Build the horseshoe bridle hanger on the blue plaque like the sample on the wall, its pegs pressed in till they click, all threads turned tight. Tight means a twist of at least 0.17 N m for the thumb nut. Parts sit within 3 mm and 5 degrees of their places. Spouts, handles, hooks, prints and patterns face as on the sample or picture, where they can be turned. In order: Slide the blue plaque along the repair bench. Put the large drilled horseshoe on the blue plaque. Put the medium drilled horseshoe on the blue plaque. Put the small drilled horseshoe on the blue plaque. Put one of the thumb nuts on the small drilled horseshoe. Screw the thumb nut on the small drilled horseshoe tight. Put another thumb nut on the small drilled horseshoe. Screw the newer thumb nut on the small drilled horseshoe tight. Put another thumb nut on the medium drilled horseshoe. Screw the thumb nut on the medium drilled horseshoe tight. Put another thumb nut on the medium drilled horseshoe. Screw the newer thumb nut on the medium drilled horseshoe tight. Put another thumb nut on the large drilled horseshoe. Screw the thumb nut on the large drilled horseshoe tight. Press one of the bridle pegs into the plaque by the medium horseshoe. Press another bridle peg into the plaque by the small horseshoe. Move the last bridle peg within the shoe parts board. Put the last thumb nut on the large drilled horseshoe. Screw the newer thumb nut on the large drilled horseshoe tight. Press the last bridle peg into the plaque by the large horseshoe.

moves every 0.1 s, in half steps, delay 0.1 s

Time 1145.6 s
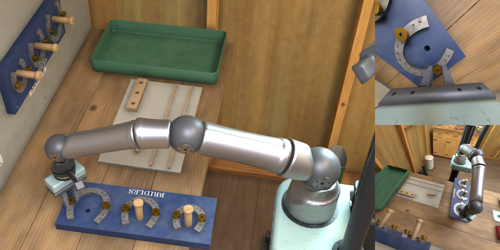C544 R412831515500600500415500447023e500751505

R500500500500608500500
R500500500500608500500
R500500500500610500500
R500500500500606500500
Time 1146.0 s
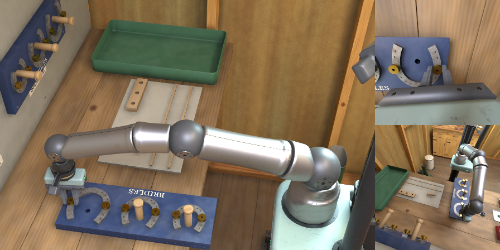C544 R412831515500600500407500537024e499752501

R501500502500576500500
R500500500500542500500
R500502500500516500500
R500502500500504500500
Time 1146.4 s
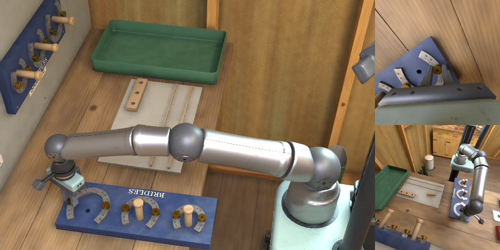C544 R412831515500600500421500561022e499752500

hold
hold
R500502500500528500500
R500502500500552500500
R500500500500546500500
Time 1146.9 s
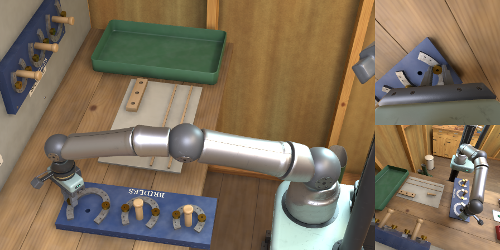C544 R412831515500600500433500575023e499753499

R500500500500530500500
hold
R500500500500506500500
hold
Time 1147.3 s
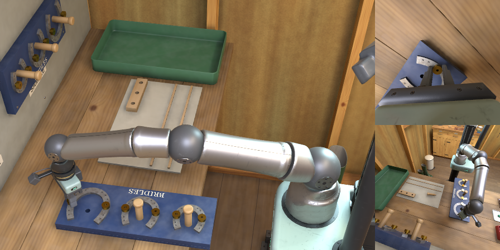C544 R412831515500600500443500582023e499753499

hold
R500500500500502500515
hold
hold
hold
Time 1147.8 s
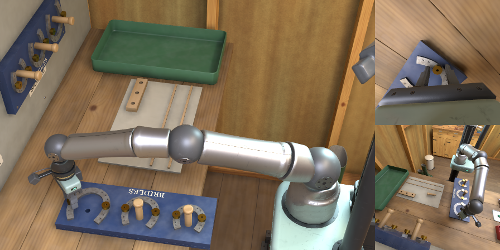C544 R412831515500600500444500583038e499753499

hold
hold
R500490500
R501478504
R510464514496496501500
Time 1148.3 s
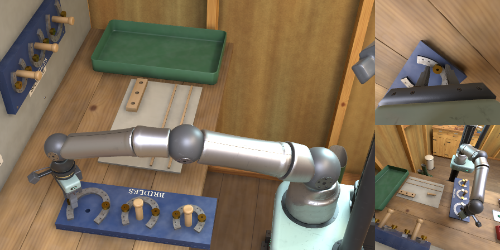C544 R412829515500600500444500583038e500752499

R520458528492492502503
R532468550485486506500e524444527
R544486567479480507500
R551496576480478509500
